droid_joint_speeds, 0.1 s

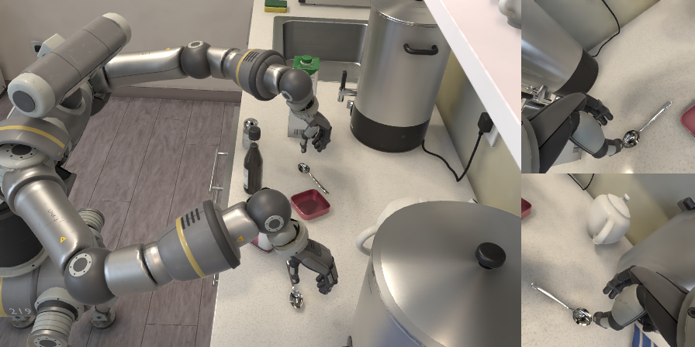R joints 126 58 -64 76 72 -79 12, 809 -405 71, -7 -5 -100, 100 3 -8, 32, tips 13 17 105, 18 61 105, 3 61 105, -11 62 102, -23 63 92. L joints 141 3 -89 49 71 -92 70, 857 7 71, -19 -4 -98, -88 -44 19, 32, tips 13 -17 104, 18 -62 105, 3 -62 105, -10 -62 102, -23 -64 92. Torso joints 83. Camera 680 -1001 824, 4 77 -64, 100 -2 4

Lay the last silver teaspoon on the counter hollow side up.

[0.23, 0.07, 0.06, 0.07, 0.08, -0.30, -0.03, 0.41, 0.000, -0.036, 0.000, 0.000, 0.033, 0.000, 0.000, 0.036, 0.000, 0.000, 0.036, 0.000, 0.000, 0.034, 0.000, 0.27, -0.03, -0.09, -0.06, 0.25, -0.12, -0.06, 0.39, 0.000, 0.034, 0.000, 0.000, -0.032, 0.001, 0.000, -0.032, 0.000, 0.000, -0.037, 0.000, 0.000, -0.033, -0.005, 0.004]
